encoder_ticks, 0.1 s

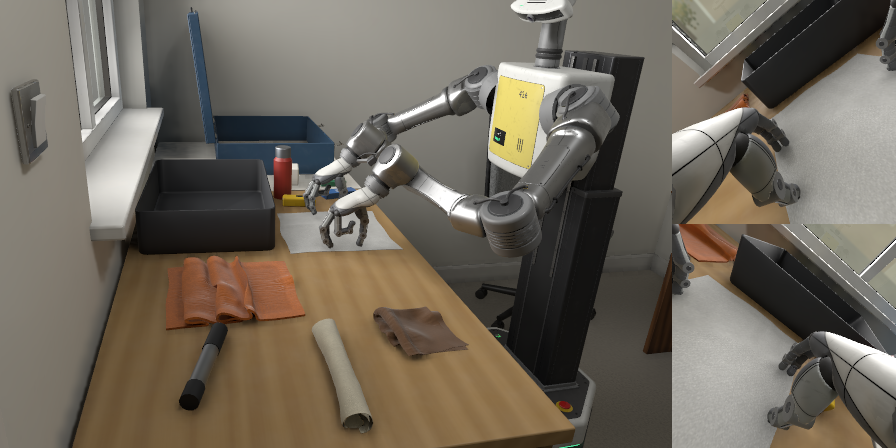R joints 45 46 -63 123 23 -87 80, 599 -138 19, 1 0 -100, 100 -2 1, 59, tips 12 13 134, 26 88 135, 7 88 135, -11 43 71. L joints 49 42 -67 120 23 -85 80, 608 97 18, 2 0 -100, -100 4 -2, 59, tips 12 -13 134, 26 -88 135, 7 -88 135, -11 -43 72. Torso joints 643. Base. Camera 963 1309 551, -25 -90 -36, -97 24 5
2558,2567,1336,3443,2308,1058,2953,59,12,13,134,26,88,135,7,88,135,-11,43,71,2609,2527,1289,3408,2311,1076,2961,59,12,-13,134,26,-88,135,7,-88,135,-11,-43,72,643,0,0,2048

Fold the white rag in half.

2556,2566,1334,3440,2304,1061,2953,59,13,13,135,26,88,135,7,88,135,-11,44,71,2607,2526,1288,3407,2310,1078,2961,59,13,-13,134,26,-88,135,7,-89,135,-11,-43,72,643,0,0,2048
